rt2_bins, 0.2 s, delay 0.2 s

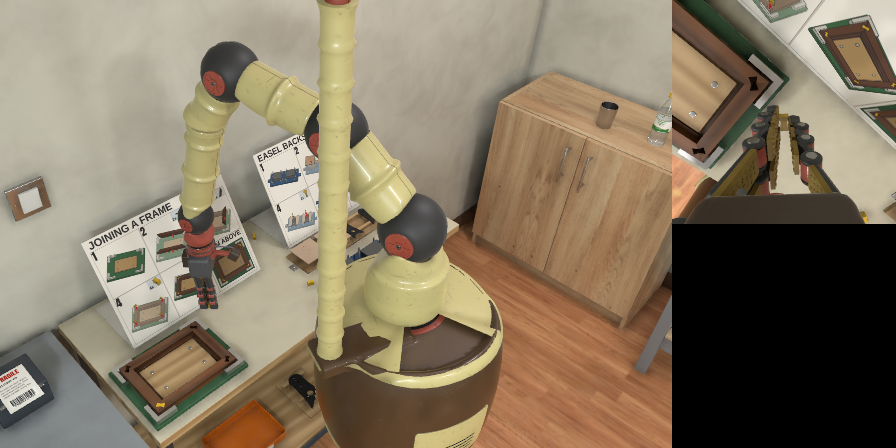R 451 311 92, 0 -1 -100, 90 -44 1, 10. Base. Camera -712 530 1299, 69 -34 -64, -42 -91 3

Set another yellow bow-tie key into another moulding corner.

0 125 136 120 128 128 128 254 128 128 128
